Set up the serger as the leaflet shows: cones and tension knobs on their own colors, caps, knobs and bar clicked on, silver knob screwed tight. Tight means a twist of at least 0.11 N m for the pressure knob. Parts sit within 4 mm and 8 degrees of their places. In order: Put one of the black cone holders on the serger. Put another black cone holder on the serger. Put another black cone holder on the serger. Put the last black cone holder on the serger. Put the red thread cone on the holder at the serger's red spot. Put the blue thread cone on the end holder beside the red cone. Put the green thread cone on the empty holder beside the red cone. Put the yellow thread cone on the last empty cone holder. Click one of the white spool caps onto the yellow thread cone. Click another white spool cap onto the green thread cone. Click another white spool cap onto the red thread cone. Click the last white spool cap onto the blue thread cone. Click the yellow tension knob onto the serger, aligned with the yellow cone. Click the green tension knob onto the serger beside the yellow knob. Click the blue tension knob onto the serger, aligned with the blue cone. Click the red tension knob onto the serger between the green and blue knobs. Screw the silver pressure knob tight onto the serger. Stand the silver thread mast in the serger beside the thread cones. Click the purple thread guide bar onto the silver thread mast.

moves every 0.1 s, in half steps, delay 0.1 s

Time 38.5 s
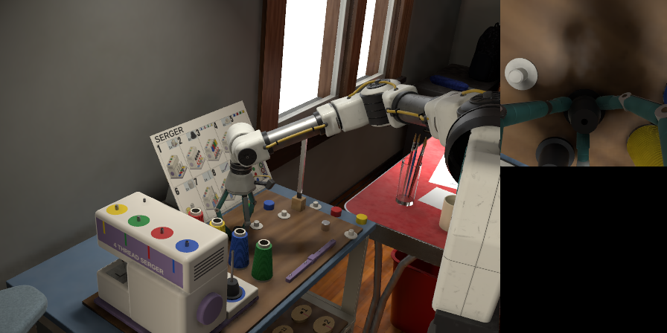C527 R502717576500600500439500421031t500478699i519511699m481510699e587610561

R499442493
R494412487
R489388474
R476372458
R466370439e488454504
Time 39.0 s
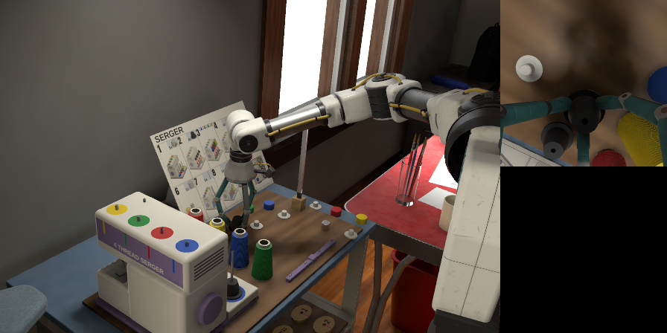C527 R501703574499600501439500421031t500478699i519511699m481511699e589604563

R457378424t500508498i488493496m511496497e470456499
R449388413
R443402401
R436416392t500507498
R432430386
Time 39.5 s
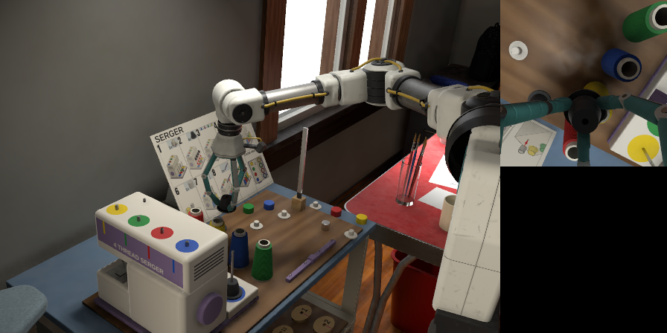C527 R491681558499600501439500421031t500478699i520511699m481511699e582596562

R430446381e417484471
R425462375e411488464
R424484372e410498457
R434500387e416504457
R450512415
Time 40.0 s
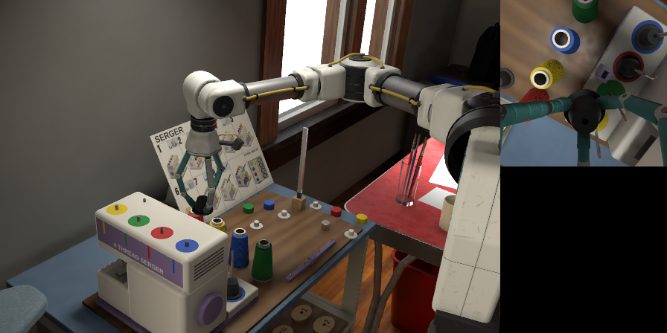C527 R476672534500600501439500421031t500478698i520511699m481511699e564595554

R470512447500500500500
hold
hold
hold
hold
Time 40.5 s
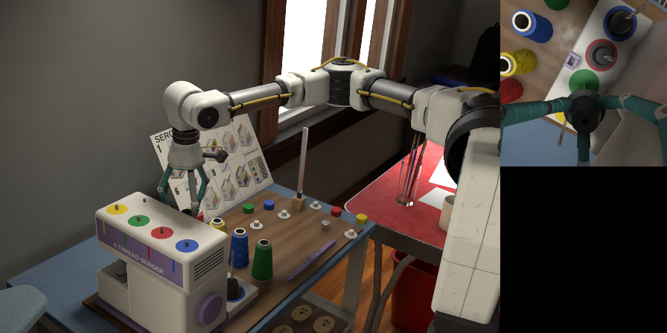C527 R471674525500600501439501421031t500478698i520511699m481511699e559596551

R501506498
R501516498
R503528499
R501542498
R501568498
R501596496
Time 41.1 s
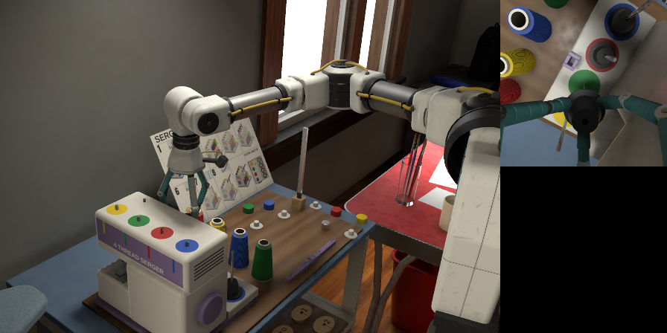C527 R471679526500600500439500421031t500478698i520511699m481511699e559599551

R501616498
R501622496t500506498m510497497e493556484
R501606498
R501584496
R501554496
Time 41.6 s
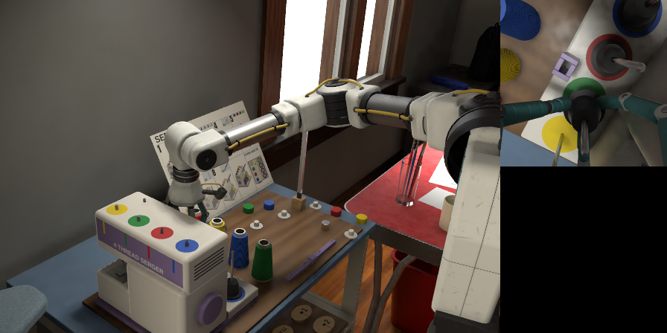C527 R471702526501600500439501421031t500478698i520511699m481511699e558609548

R501532496
hold
Ri487494496
R501500498
hold
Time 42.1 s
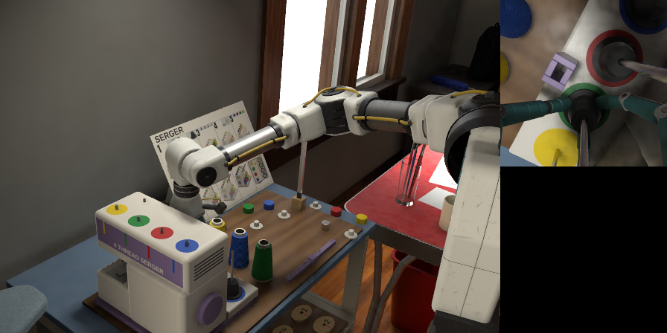C527 R471707526500600500439500421031t500478698i520511699m481511699e558611547

hold
R501496498t500505499i489495497m508497498
R501494498t500502500i496498499m503499500
R501490498t500499500i501500500m499500500
R501484498t500499500i501501500m499501500
R501464496t500498500i502501500m499501500
R503442497t500498500i502501500m498502500
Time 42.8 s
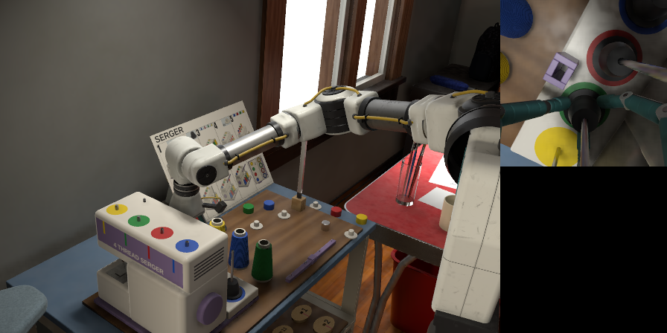C527 R471706526500600500439500421035t500476699i522512699m480512699e558610547

R504408501t500494500i506503500m495503500
R507380509t500492500i507505500m492504500e513442520
R516366524t500493501e524434527
R528368544m496502500e537434532
R541388568
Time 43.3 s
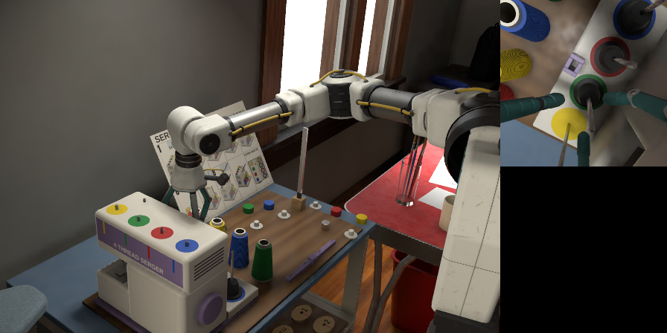C527 R473684529500600501439500421053t500467699i529517699m472516699e562600552

R551414594
R556450613
R558484623
R555516626e563500525
R549540625
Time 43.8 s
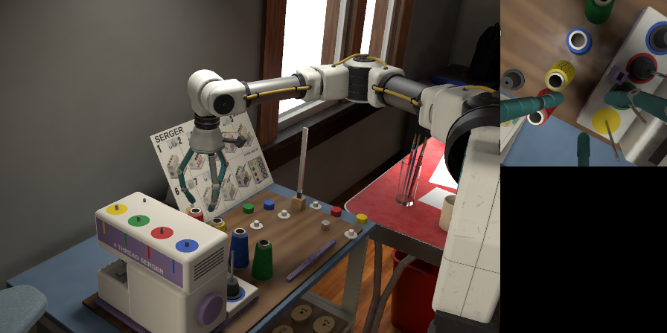C527 R483675551500600500439500421054t500467700i529517699m471517699e575595559

R539560622
R531576616
R519588609
R510598603
R499606594
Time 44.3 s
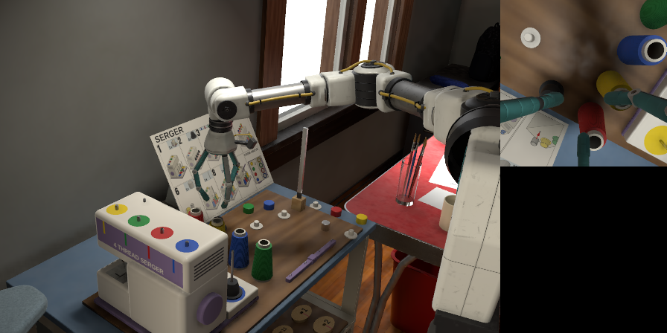C527 R488690575500600500439500421054t500467700i529517699m471517699e578601560

R490608582
R488594562e444544467
R491574539
R495542517
R500520504
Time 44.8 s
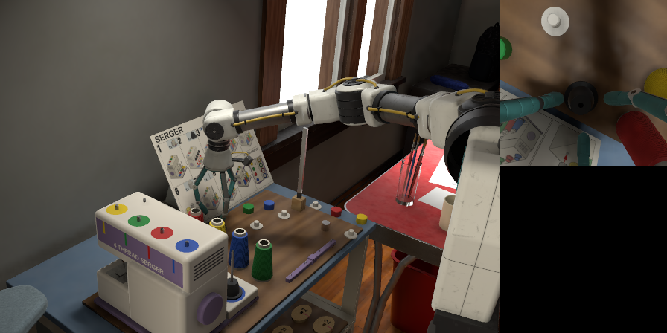C527 R486708588501600500439500421054t500467700i529517699m471517699e569609555

hold
hold
hold
R501528496t500503500i498499500m502499500
R503556497499498502500t500508500i493496500m507496500
R504558495t500512500i490494500m510494500
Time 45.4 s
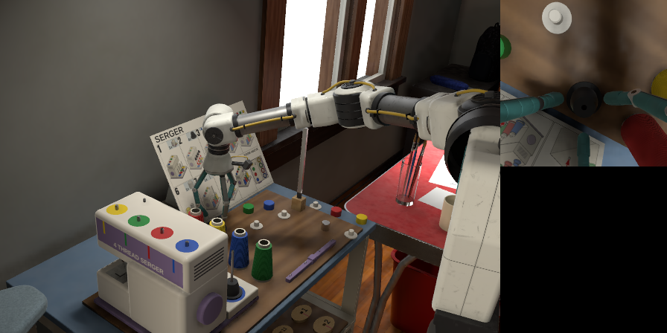C527 R486711588500600500439500421052t500468700i528517699m472516699e568611553

Rt500512500i490494500m510494500
Rt500503499i497498499m503499499
Rt500506498i492495497m507496498
Rt500511496i485491495m514492495
Rt500513496i483490494m516491494
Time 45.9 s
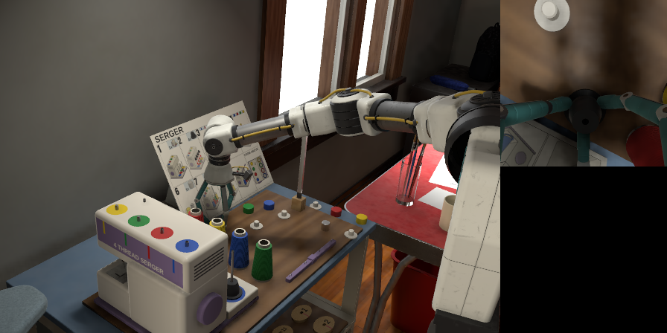C527 R487717588499600500440500420032t500478699i520512699m480511699e568614552

R501492496m515492495
R501486496
R501468496t500511497
R500446494
R499420487
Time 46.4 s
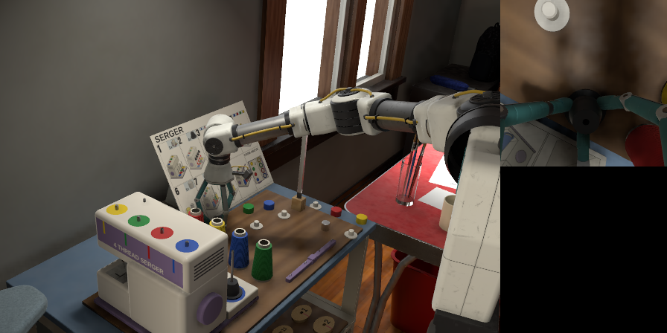C527 R486715588499600500440500420030t500480698i520512699m481510698e569612554

R497396475e517450522
R492382460
R490380444
R485386429
R479394418
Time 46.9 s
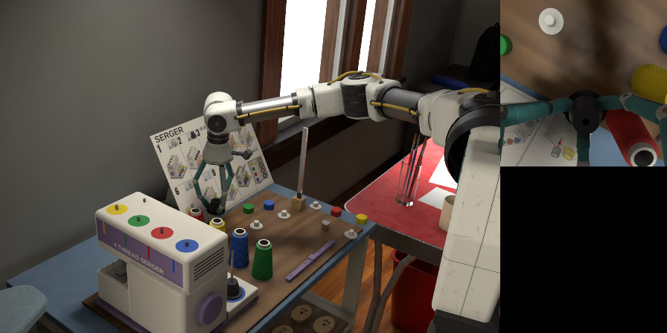C527 R485695581499600500440500420030t500480698i520512699m481510698e574602558

R473404407
R468414398m516493495
R462426392e468474489
R454436389498500499500e457476483
R444448387e443478475
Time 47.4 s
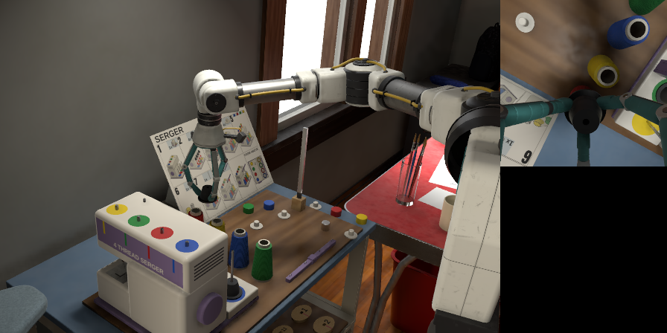C527 R479678563499600500439500420030t500480698i520512699m482511698e571596557

R438462386
R428478391
R415494401
R416506421
R431512446
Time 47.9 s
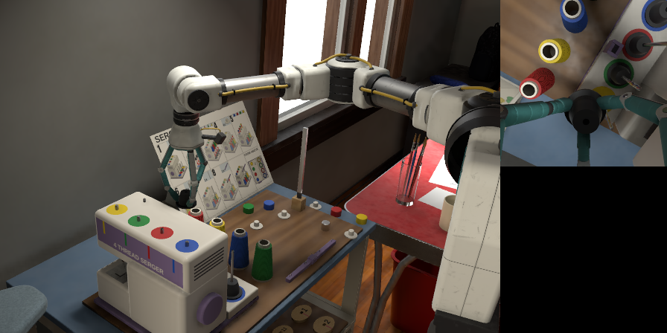C527 R465672541499600500440499420030t500480698i520512699m482511698e555595548

R456510469
R479506487
hold
hold
hold
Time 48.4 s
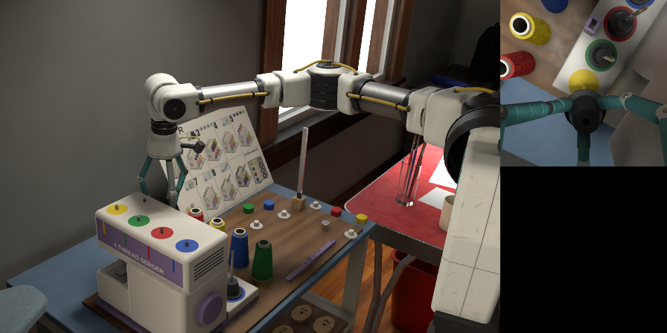C527 R457674537500600499439499420030t500480698i520512699m482511698e550596544

R501496496
R501498496
R501504496
R503514499
R503528499
R501542498e496516494
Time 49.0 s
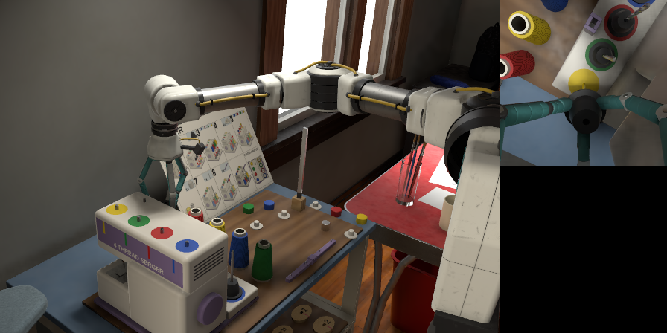C527 R457676537499600499439499420030t500480698i520512699m482511698e550597544

R501570496
R501596496
R501616496
R501622498
R501606498
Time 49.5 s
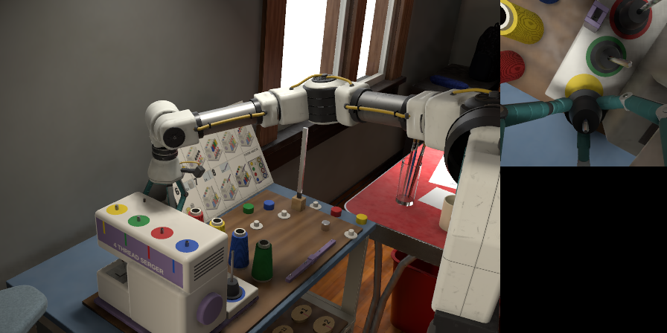C527 R457695537500600499439499420030t500480698i520512699m482511698e549606541

R501582496
R501552496e493524486
R503530497t500510497i482491494m516494495
R503514497
hold
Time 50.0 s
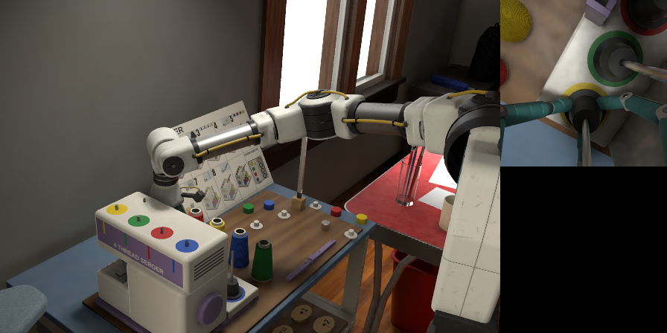C527 R457707537499600499440499420030t500480698i520512699m482511698e548611539

hold
R501498498
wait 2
R501494498t500505499i491495498m508497498
R501492496t500500501i500500501m500500501
R501488496t500499500i501500500m499500500
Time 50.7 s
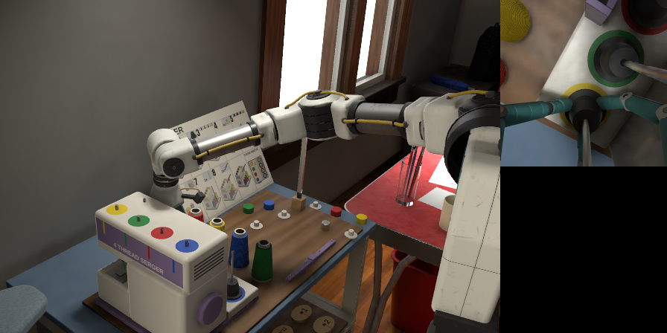C527 R457707537499600499440499420032t500479699i521512699m481511699e548611539

R501484496t500499500i501501500m499501500
R501468498t500498499i501501499m499501499
R501448498t500497500i502501500m498502500
R504418501t500490500i507504500m492504500
R508396507t500487501i510506501m489506501
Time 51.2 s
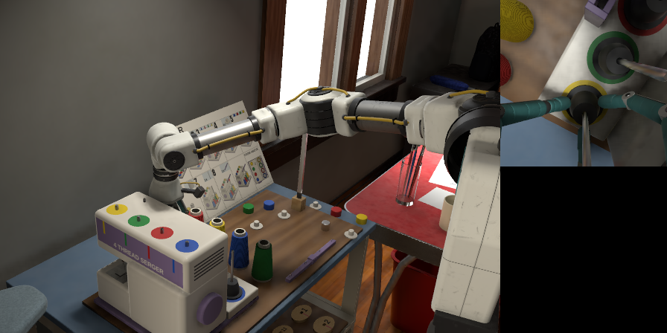C527 R457700537499600500439499420041t500474699i524514699m477514699e549608541

R513386520t500489501i508505500m490505501e515444526
R523390539i505503500
R534412565501502498500t500498500
R543442584i501500500
R551476598
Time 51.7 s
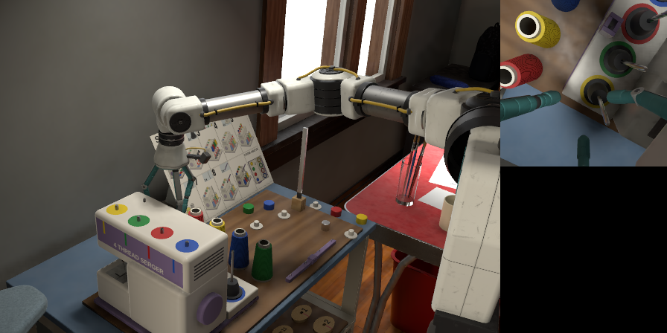C527 R462681546499600500439499421062t500463699i533519699m468518700e555599548

R553504603
R553530603e536508523
R548546595
R537552569
R524546542
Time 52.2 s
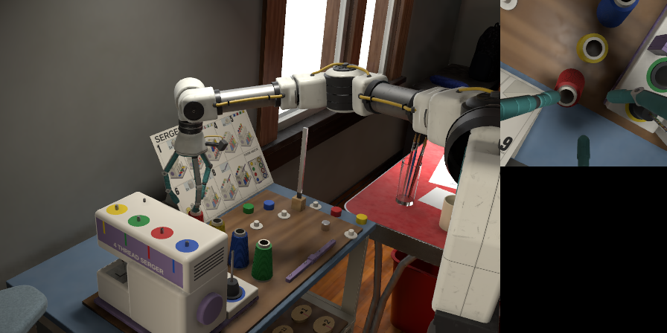C527 R471687566500600499439499421062t500462699i533519699m468518700e562600552

R512530518
R505514504
hold
hold
hold
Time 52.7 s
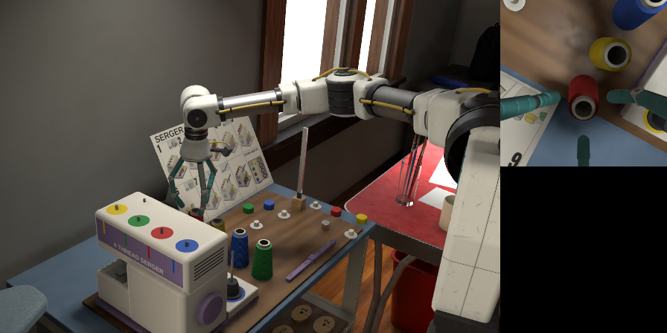C527 R473691569500600500439500421062t500462699i533519699m468518700e563602552

hold
R499528497t500505500i495497500m505497500
R499556497t500511500i490495500m510494500
R499558497t500512500i490494500m511494500
Rt500512500i489494500m510494500
Rt500503499i495497499m505497499
